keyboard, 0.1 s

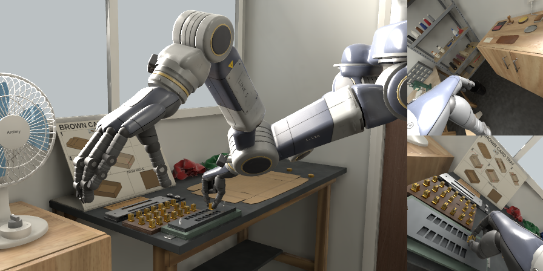R 28 364 1167, -8 99 8, -74 -11 66, 0, tips 16 36 123, 17 57 125, 7 45 62, -10 43 56, -22 42 51. L -106 143 541, 0 100 0, 85 0 52, 96, tips 15 12 123, 21 -106 124, 4 -106 125, -13 -107 122, -28 -104 102. Base. Camera 406, 0 13 99, 100 -1 0

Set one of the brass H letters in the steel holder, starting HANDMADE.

R> x1 thumb -1 -4 1 index 0 4 1
